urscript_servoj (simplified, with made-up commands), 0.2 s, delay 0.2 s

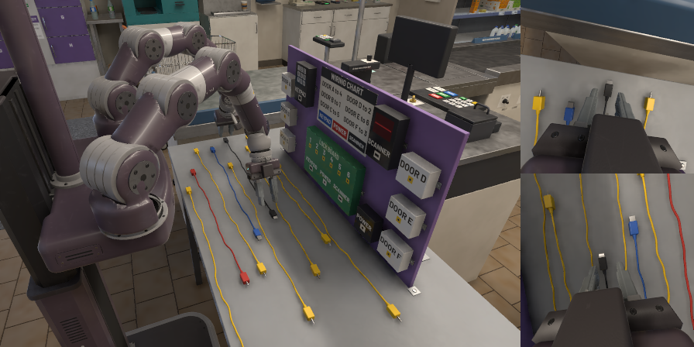R joints -38 59 11 78 -25 50 148, 430 7 903, 0 -42 -91, -100 1 0, 34. L joints 30 45 35 70 -54 27 107, 443 506 902, 0 42 -91, 100 -2 -1, 34. Torso joints 794. Base. Camera 107 -747 1537, 31 78 -55, 93 -37 0
right: servoj([-0.6630, 1.0310, 0.1952, 1.3682, -0.4430, 0.8774, 2.5824])
right: rq_move(162)
left: servoj([0.5273, 0.7881, 0.6055, 1.2231, -0.9352, 0.4681, 1.8613])
left: rq_move(163)
set_torso([0.794])
set_base([0.000, 0.000, 0.0000])

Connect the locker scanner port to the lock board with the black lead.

right: servoj([-0.6439, 1.0599, 0.1961, 1.3448, -0.4496, 0.8710, 2.5787])
left: servoj([0.5409, 0.8358, 0.5899, 1.1860, -0.9297, 0.4661, 1.8421])
set_base([0.000, 0.000, 0.0001])
